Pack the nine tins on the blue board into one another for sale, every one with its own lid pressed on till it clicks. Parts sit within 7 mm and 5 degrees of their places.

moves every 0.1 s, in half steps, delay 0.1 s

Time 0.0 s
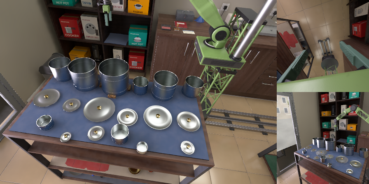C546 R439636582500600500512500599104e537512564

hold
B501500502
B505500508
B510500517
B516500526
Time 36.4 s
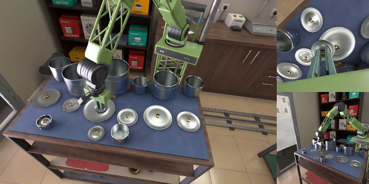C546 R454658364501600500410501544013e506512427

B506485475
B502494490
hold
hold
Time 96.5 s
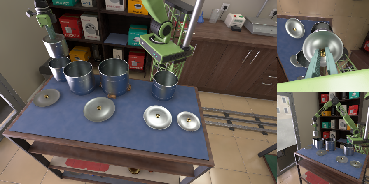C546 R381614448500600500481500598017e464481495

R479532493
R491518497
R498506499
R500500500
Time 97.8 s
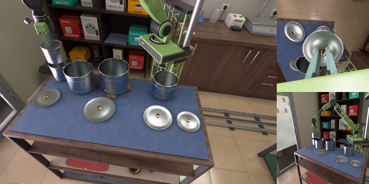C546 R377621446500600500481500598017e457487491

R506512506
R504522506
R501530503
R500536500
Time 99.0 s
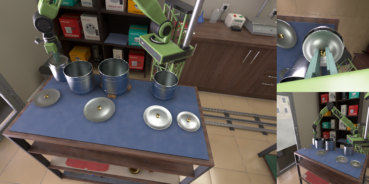C546 R377651447500600500481500598017e444500485

R500522500
R500516500
R500512500
R500504500
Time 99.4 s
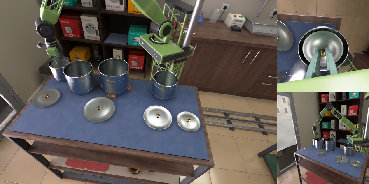C546 R377657447500600500481500598017e441504483

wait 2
R500498500
R500500500500500500510
R500498500500500500507
hold
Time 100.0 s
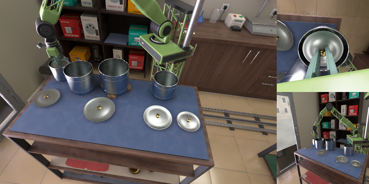C546 R377657447500600500481500598019e441504483

hold
R499498502
R499490502
R502474501
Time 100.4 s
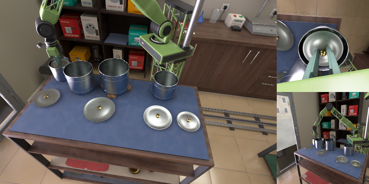C546 R377656447500600500481500598024e441504483

R502448501
R500428500500500500511
R500418500
R500422500
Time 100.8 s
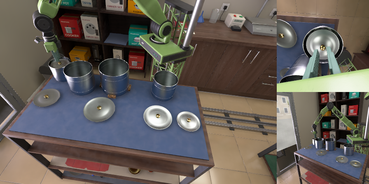C546 R377646447500600500481500598025e446498486

R500440500
R500464500
R500484500
R500496500
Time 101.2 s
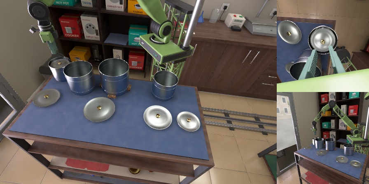C546 R377633447500600500481500598035e452492489

hold
hold
hold
hold
B498501503
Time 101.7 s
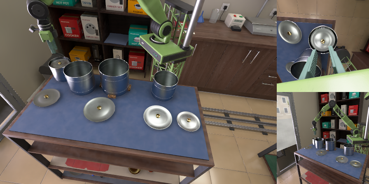C546 R377633447500600500481500598035e452491489

B492505512
B484512524
B476518537
B468523548
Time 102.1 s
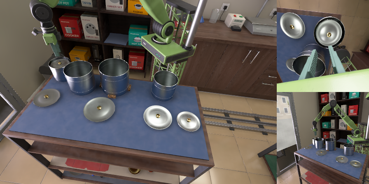C546 R388633437500600500476500597035e458492485

B463529558
B460536566
B458541572
B457545574
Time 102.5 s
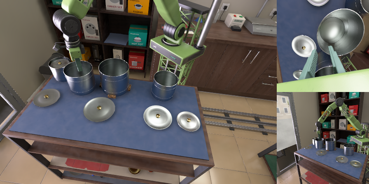C546 R433633403500600500459500591035e491492465

B460548575
B464550575
B468549572
B473546566
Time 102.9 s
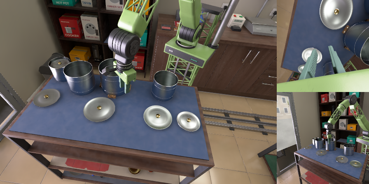C546 R498633368500600500439500579035e540492442

B479542558
B484535549
B489527538
B494519526
